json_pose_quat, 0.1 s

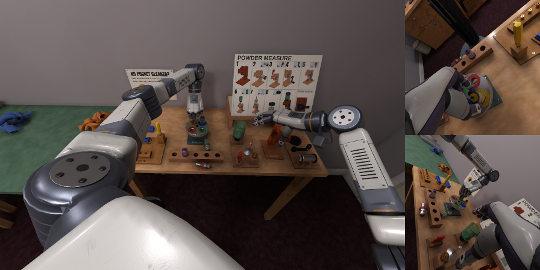R 578 149 1056, -1 34 -94, -1 94 34, 96, tips 15 -12 123, 21 106 124, 4 106 125, -13 107 122, -28 104 102. L 546 514 944, 15 13 -98, 74 64 20, 14, tips 16 -27 125, 16 -67 125, 7 -45 63, -10 -42 56, -22 -41 51. Base. Head 42 47. Camera 110 54 1485, 51 46 -73, 67 -74 0
{"right": {"position": [0.578, 0.149, 1.056], "rotation": [0.001, 0.007, -0.985, -0.173], "gripper": 0.096, "thumb": [0.015, -0.012, 0.123], "index": [0.021, 0.106, 0.124], "middle": [0.004, 0.106, 0.125], "ring": [-0.013, 0.107, 0.122], "little": [-0.028, 0.104, 0.102]}, "left": {"position": [0.546, 0.514, 0.944], "rotation": [0.044, 0.415, 0.904, 0.091], "gripper": 0.014, "thumb": [0.016, -0.027, 0.125], "index": [0.016, -0.067, 0.125], "middle": [0.007, -0.045, 0.063], "ring": [-0.010, -0.042, 0.056], "little": [-0.022, -0.041, 0.051]}, "base": [0.000, 0.000, 0.000], "head": [0.731, 0.816]}

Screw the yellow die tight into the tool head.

{"right": {"position": [0.577, 0.149, 1.056]}, "left": {"position": [0.546, 0.514, 0.945], "rotation": [0.022, 0.235, 0.967, 0.099], "index": [0.015, -0.067, 0.125], "little": [-0.021, -0.041, 0.051]}, "head": [0.729, 0.816]}
